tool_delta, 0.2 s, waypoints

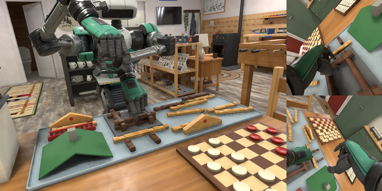R -90 84 531, 1 100 0, 85 -1 -53, 41, tips 15 8 125, 15 85 126, 7 44 74, -10 40 66, -21 39 59. L -53 288 619, 5 100 3, -38 -1 92, 13, tips 15 -27 124, 15 -67 125, 6 -43 71, -10 -41 63, -22 -40 57. Base. Camera 340, -2 32 95, 100 6 0

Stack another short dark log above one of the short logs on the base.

R498506525500500508499t500500500i499499500m500500499r500500500l500500500 L497501492500500500499t500500500i500500500m501500502r500500502l500500502 B500500500
